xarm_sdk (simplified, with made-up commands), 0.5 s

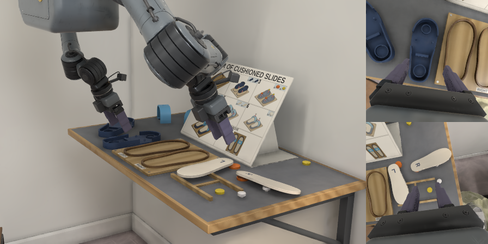R 303 -283 960, 47 0 -88, 0 -100 0, 42. L 240 213 880, 44 1 -90, 4 -100 0, 86. Base. Camera -494 -1353 1361, 51 82 -26, 85 -53 1
right.set_servo_cartesian([303.5, -282.7, 960.0, 179.8, -27.8, -0.1])
right.set_gripper_position(376)
left.set_servo_cartesian([239.6, 213.0, 880.0, 179.7, -26.1, 2.3])
left.set_gripper_position(778)
base.move(0.0, 0.0, 0.0)

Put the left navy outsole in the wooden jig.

right.set_servo_cartesian([302.8, -283.0, 960.2, 179.7, -27.8, -0.1])
left.set_servo_cartesian([234.2, 231.5, 870.4, 180.0, -25.7, 2.8])
base.move(-0.2, 0.1, 0.0)
